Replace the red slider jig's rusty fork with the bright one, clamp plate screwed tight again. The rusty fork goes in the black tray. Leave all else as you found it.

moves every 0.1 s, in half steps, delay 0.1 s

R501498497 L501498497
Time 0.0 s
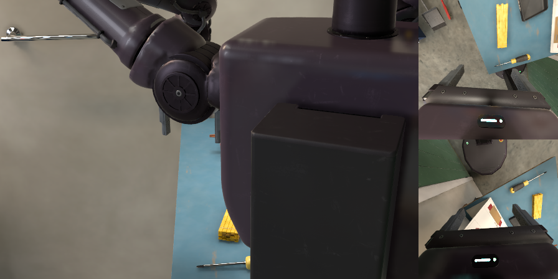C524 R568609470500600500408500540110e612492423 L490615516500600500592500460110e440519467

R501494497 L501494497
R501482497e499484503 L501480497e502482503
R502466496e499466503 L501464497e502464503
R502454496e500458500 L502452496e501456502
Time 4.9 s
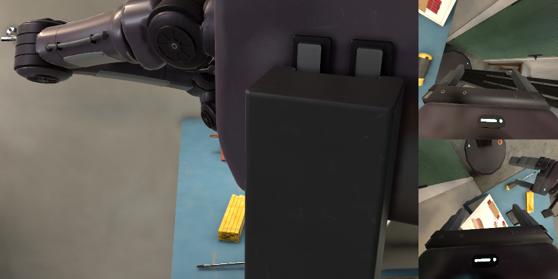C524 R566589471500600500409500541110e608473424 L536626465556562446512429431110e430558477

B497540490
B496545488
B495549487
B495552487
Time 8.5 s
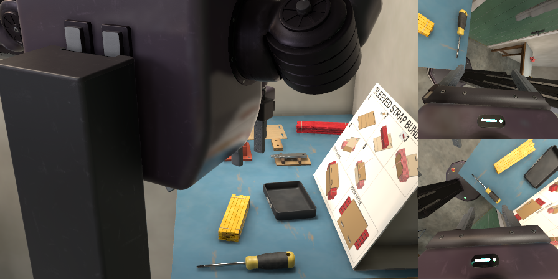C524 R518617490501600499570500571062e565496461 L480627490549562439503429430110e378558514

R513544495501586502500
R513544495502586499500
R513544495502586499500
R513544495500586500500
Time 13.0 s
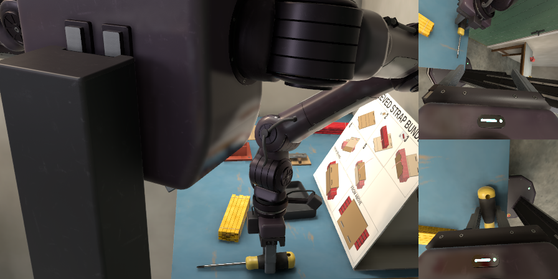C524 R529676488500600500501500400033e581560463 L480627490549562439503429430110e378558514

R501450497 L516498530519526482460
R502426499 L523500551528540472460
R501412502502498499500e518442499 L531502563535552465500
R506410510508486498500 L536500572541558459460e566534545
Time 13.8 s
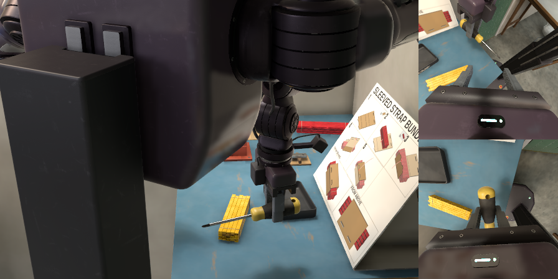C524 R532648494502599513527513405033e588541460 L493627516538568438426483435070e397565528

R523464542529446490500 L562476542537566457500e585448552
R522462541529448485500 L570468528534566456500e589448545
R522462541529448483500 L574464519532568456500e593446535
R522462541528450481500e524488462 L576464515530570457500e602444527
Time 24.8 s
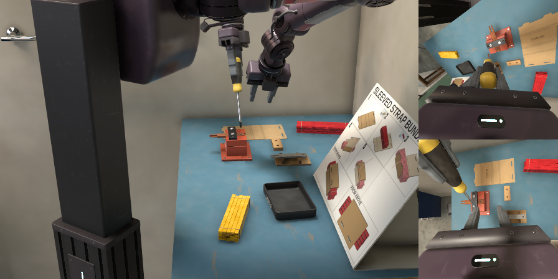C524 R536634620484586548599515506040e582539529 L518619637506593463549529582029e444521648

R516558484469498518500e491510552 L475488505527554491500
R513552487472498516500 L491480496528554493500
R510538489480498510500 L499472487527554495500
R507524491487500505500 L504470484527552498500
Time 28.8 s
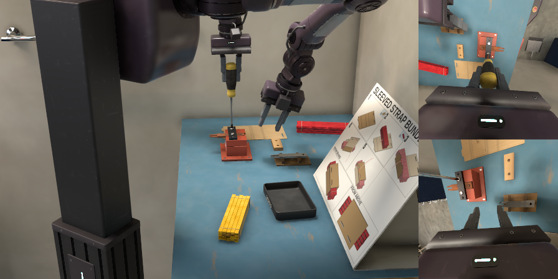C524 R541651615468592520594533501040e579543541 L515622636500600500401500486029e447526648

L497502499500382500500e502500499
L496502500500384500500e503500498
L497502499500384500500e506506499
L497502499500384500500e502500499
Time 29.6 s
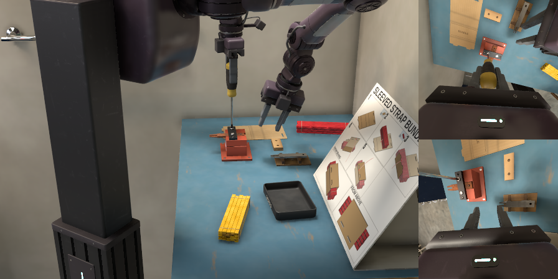C524 R541651615468592520594533501040e579543541 L516622636500600500529500404029e447527648

hold
L496502500500500500500
hold
hold
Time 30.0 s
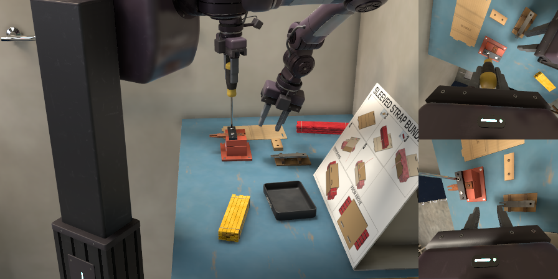C524 R541651615468592520594533501040e579543541 L516622636500600499538499408029e447527648

L497494499502508499500
L497488499502520499500
L497488499500546500500
L496494498500574500500
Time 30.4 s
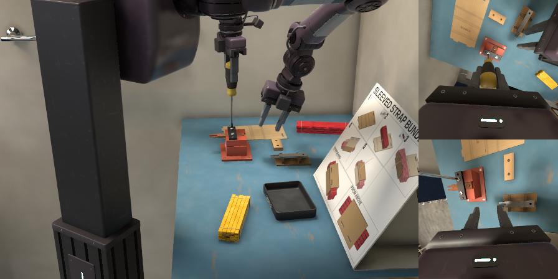C524 R541651615468592520594533501040e579543541 L516621636500600500531500405029e447526647

L496496498502596499500e511470487
L495496499502610499500
L496498500500616500500
L497500499500616500500
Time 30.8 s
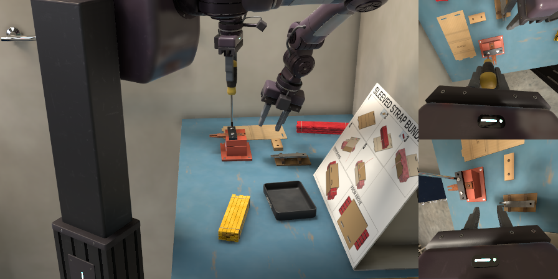C524 R541651615468592520594533501040e579543541 L516621636500600500463500407029e448520645

L497498499500616500500e516468479
L496498500502616499500
L497496499502616499500
L496498498500614500500e518470475
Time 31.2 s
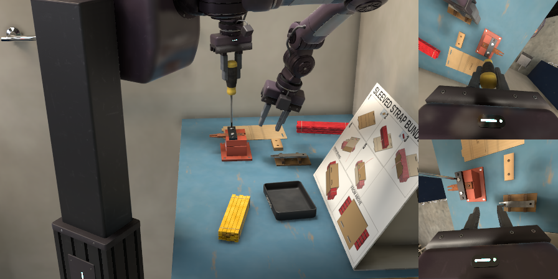C524 R541651615468592520594533501040e579543541 L516621636500600500404500472029e450513641

L496498500500614500500
L496498500500616500500e511484484
L497498499500616500500e504500495
L497498499499616498500e503502498
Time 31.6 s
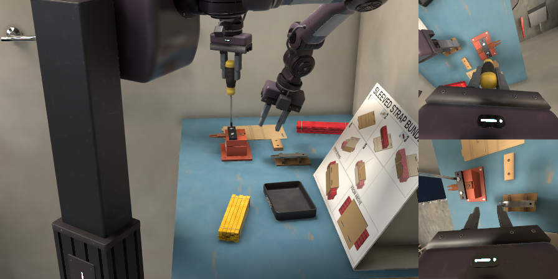C524 R541651615468592520594533501040e579543541 L515621636499600500418499557029e453507637

L497498499499616498500e503500498
L497498499502616499500e504504500
L497498499502616499500e504506500
L496498498500616500500e503506501
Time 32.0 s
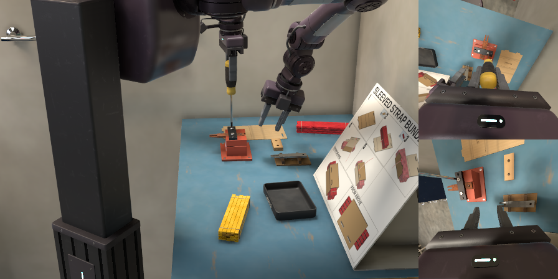C524 R541651615468592520594533501040e579543541 L516621636500600500493500600029e453506636

L496498498500616500500e505502497
L497500499500616500500e504504500
L497498499500610500500e500518512
L497498499500598500500e493528520
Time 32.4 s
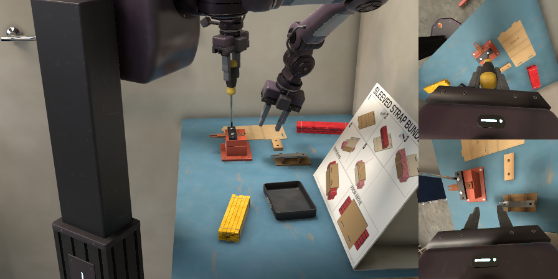C524 R541651615468592520594533501040e579543541 L516621636500600500574500567029e453506636

L496498500500558500500
L496498500500520500500e502508503
hold
hold
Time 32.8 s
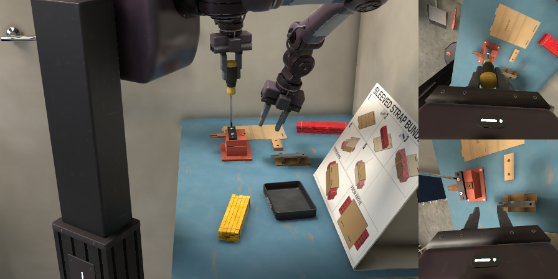C524 R541651615468592520594533501040e579543541 L516621636500600500596500526029e451509639

L498502497
L497504495
L496508498
L496510498500492500500
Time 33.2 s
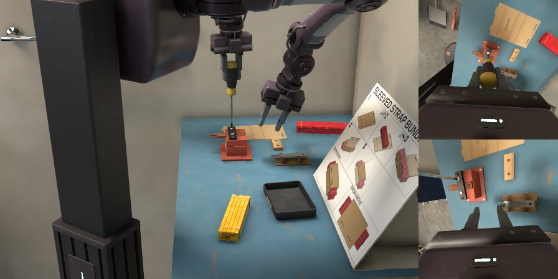C524 R541651615468592520594533501040e579543541 L516621636500600500596500526029e452510639

L497506499500456500500
L496504498500418500500
L496504500499394498500
L496504500499386498500
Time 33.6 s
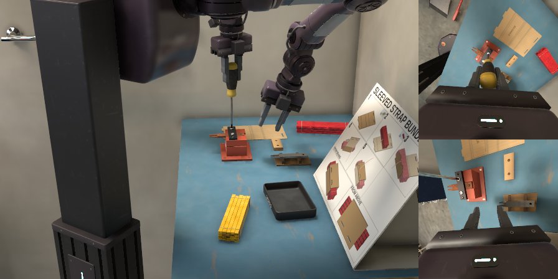C524 R541651615468592520594533501040e579543541 L516622635500600501583500556029e451513641

L496504500499384498500
L495504499499382498500
L495504499499382498500
L495504499500382500500
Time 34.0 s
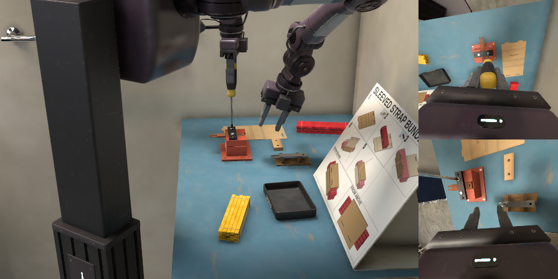C524 R541651615468592520594533501040e579543541 L516622636500600501509499600029e449521645

L497502499498382501500
L496502500497382499500e502520503
L495502499499382498500e503508501
L495502496500384500500e502500499
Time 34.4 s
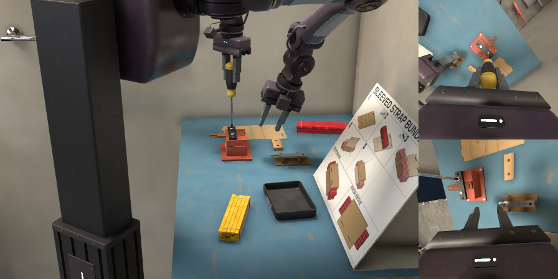C524 R541651615468592520594533501040e579543541 L516622636500600500427500569029e447527647

L496502498500384500500e502502499
L496502498500382500500e502502499
L496502498500382500500e502502499
L496502498500384500500e506508499
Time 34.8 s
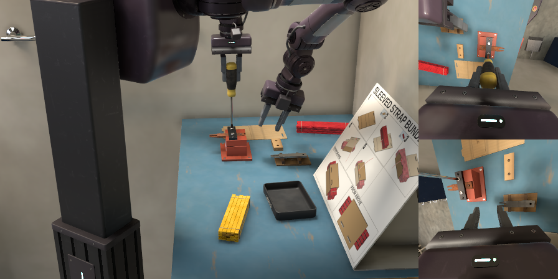C524 R541651615468592520594533501040e579543541 L516622636500600500401500486029e447526647

L496502498500382500500e506506499
L496502498499382498500e504508500
L496502498499384498500e502502499
L497502499499384498500e502502499
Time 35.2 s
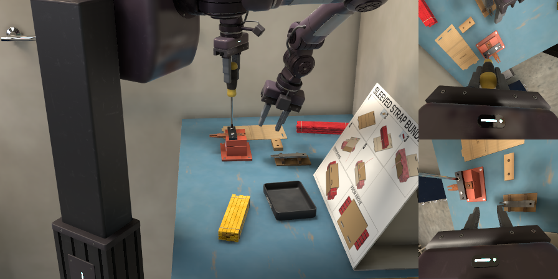C524 R541651615468592520594533501040e579543541 L516622636500600500449500414029e447527647

L497502499500388500500e502500499
L497502499500400500500
L497502499500440500500
hold
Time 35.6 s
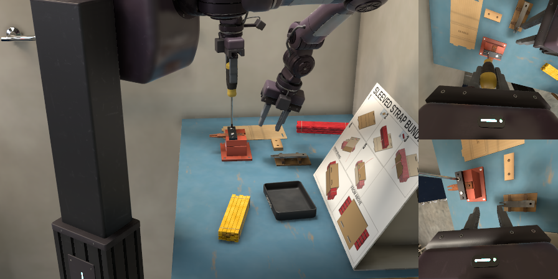C524 R541651615468592520594533501040e579543541 L516622635500600500530500404029e447527648

hold
hold
L496494498500506500500
L496488498500518500500
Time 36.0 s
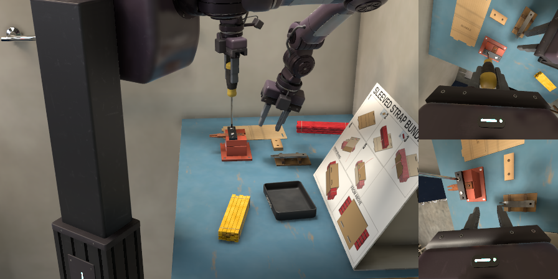C524 R541651615468592520594533501040e579543541 L516622636500600500538500407029e447528648

L495488499499546498500e500478496
L495494499499574498500
L496496498500596500500
L497498499502610499500
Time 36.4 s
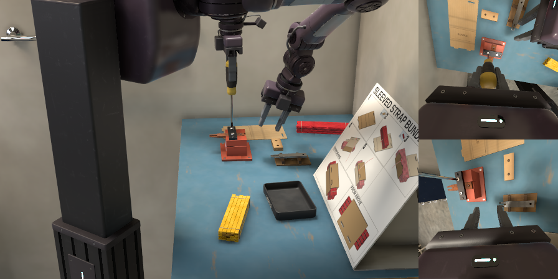C524 R541651615468592520594533501040e579543541 L516621635500600499504499400029e447524647

L497498499502614499500e512470486
L497498499500616500500
L497498499500616500500e514466480
L496498500500616500500
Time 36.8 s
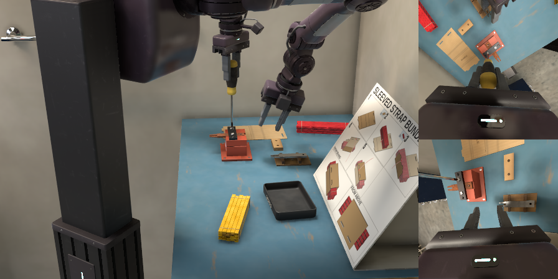C524 R541651615468592520594533501040e579543541 L516621636500600500426499432029e449518644

L496496500502616499500
L496498498502616499500
L497498499500616500500e517470474
L497498499500616500500
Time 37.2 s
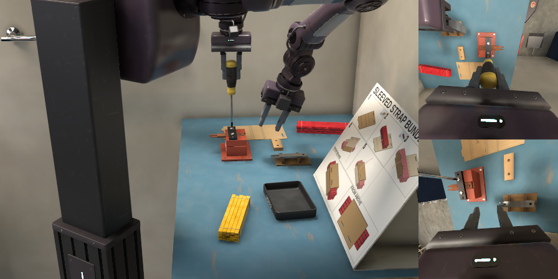C524 R541651615468592520594533501040e579543541 L516621636500600501401500516029e451511640

L497498499500616500500e510484485
L497498499500616500500e503500498
L497498499499616498500e503504501
L496500500499616498500e503504501
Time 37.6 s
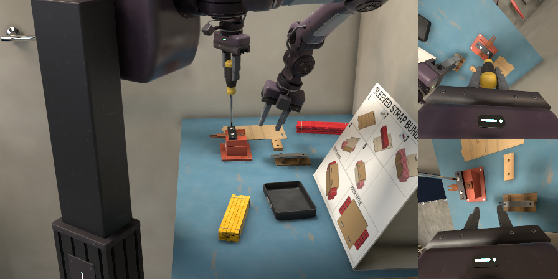C524 R541651615468592520594533501040e579543541 L516620636500600501451499587029e453506636

L496498500500616500500e504504500
L496498498500616500500e504506500
L498498497500616500500e504504500
L496498498500614500500e507500496
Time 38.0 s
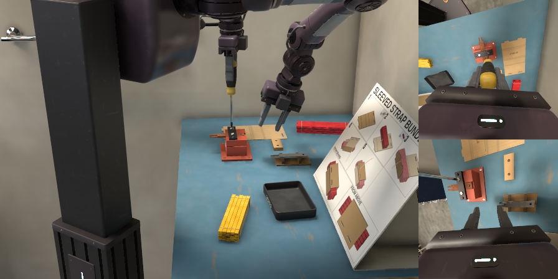C524 R541651615468592520594533501040e579543541 L516621636500600500538500593029e453506636

L497498499500610500500e500510504
L497498499500598500500e494524517
L496498500500558500500
L496498500500520500500
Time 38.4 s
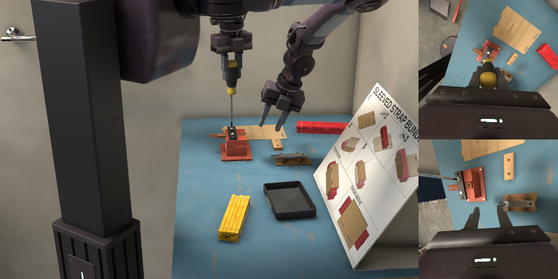C524 R541651615468592520594533501040e579543541 L516621635500600500594500535029e452508638

hold
hold
hold
hold
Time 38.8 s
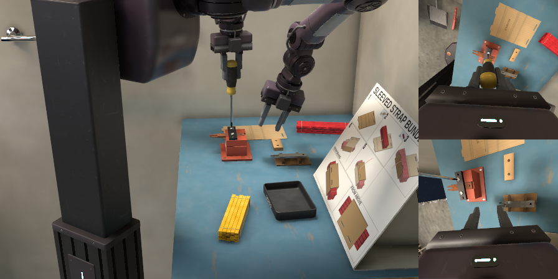C524 R541651615468592520594533501040e579543541 L516621636500600500596500526029e452508638

L497502499
L497506499
L497508499
L497510499502494499500
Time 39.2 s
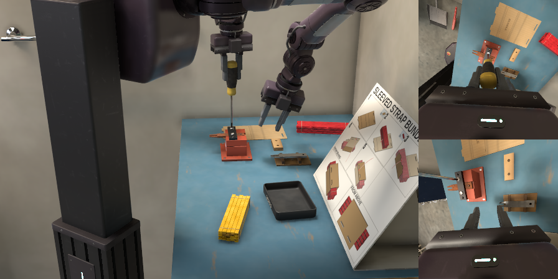C524 R541651615468592520594533501040e579543541 L516621635500600500596500527029e452508638

L497506499500456500500
L496504500499416498500
L496504500499394498500
L496504500499386498500
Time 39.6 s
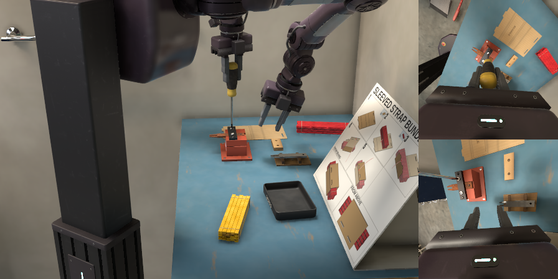C524 R541651615468592520594533501040e579543541 L516622635500600501583500556029e452512640

L496504500499384498500
L496504500499382498500
L496504500499382498500
L496504500499382498500
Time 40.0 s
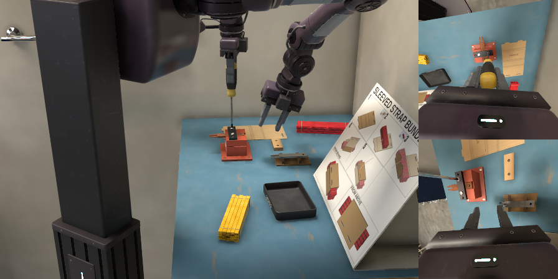C524 R541651615468592520594533501040e579543541 L516622636500600500509500600029e449519644

L496504500500382500500
L496504500500382500500e498532508
L496504500499382498500e499512503
L495504499499382498500e504508500
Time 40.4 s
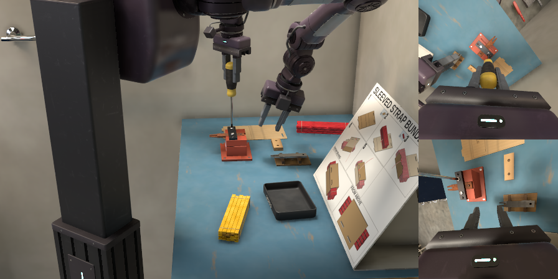C524 R541651615468592520594533501040e579543541 L516622636499600500428499569029e448526647

L496504498500382500500e504508500
L497504499500382500500e502502499
L497504499500382500500e500504500
L496504498500382500500e500502500
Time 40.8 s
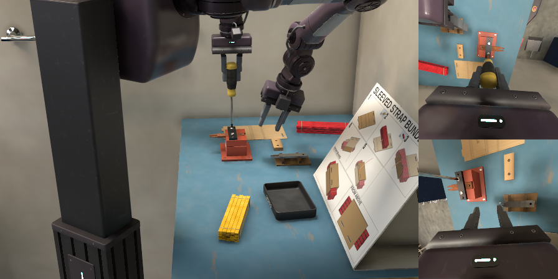C524 R541651615468592520594533501040e579543541 L516622636499600500401499486029e448526647

L496504498499382498500e503508501
L497504499499384498500e503508501
L497504499499382498500e500502500
L497504499500382500500e500502500
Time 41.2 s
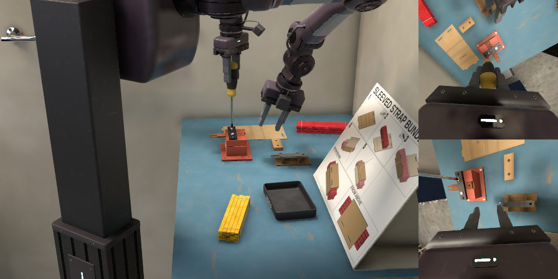C524 R541651615468592520594533501040e579543541 L516622636499600500449500414029e448527647

L497504499500388500500e502502499
L497504499500402500500e503508501
L497504499502440499500
hold
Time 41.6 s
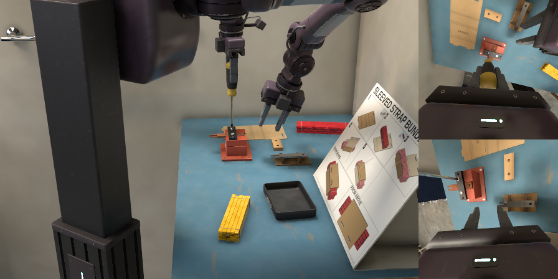C524 R541651615468592520594533501040e579543541 L516622636499600500529500404029e448527647

L496504500499496498500
hold
L497502499
L497494499500506500500
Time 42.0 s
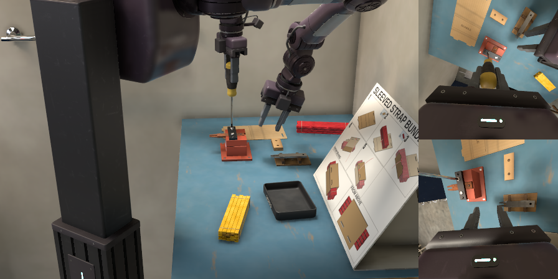C524 R541651615468592520594533501040e579543541 L516622636500600499538500407029e447527648

L497488499500518500500
L496488498502546499500e503480493
L495494499502576499500e508476490
L495496499500596500500
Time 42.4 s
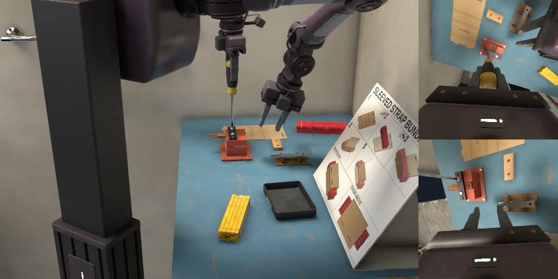C524 R541651615468592520594533501040e579543541 L516621636500600500520500402029e447525647

L497498499500610500500e511472487
L497500499500614500500
L497498499500616500500e510466482
L496498498500616500500
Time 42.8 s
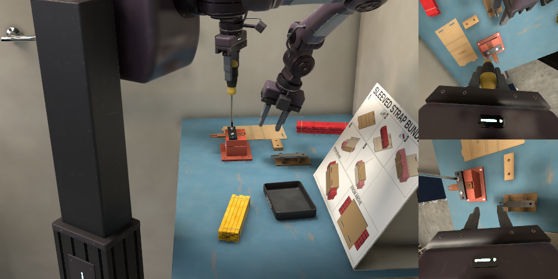C524 R541651615468592520594533501040e579543541 L516621636499600500443500418029e449519644

L496496500500616500500
L496496500500616500500e513470478
L497498499499616498500
L497500499499616498500
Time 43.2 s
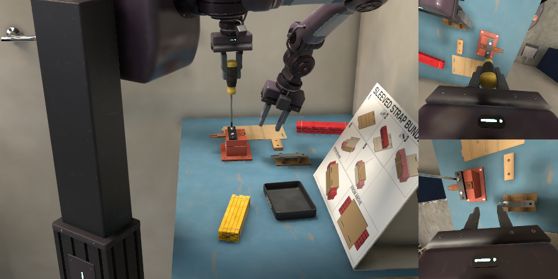C524 R541651615468592520594533501040e579543541 L516620636499600500400499494029e451511640

L497498499502616499500
L497498499502616499500e509490488
L497498499500614500500e503504501
L496498500500614500500e503504501
